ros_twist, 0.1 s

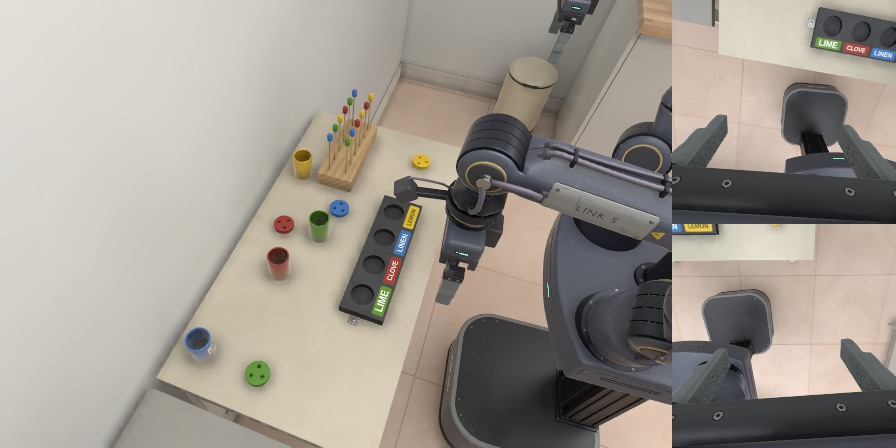R 291 -365 451, 0 0 -100, 0 -100 0, 110. L 435 264 440, 0 0 -100, 0 -100 0, 110. Base. Camera 508 664 1023, 15 -58 -80, -96 -28 2

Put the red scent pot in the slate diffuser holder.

right_twist: {linear: {x: -0.023, y: -0.008, z: 0.003}, angular: {x: 0.00, y: 0.00, z: 0.00}}
right_gripper: {position: 0.110}
left_twist: {linear: {x: -0.023, y: -0.010, z: 0.009}, angular: {x: 0.00, y: 0.00, z: 0.00}}
left_gripper: {position: 0.110}
cmd_vel: {linear: {x: 0.073, y: 0.021}, angular: {z: -0.04}}
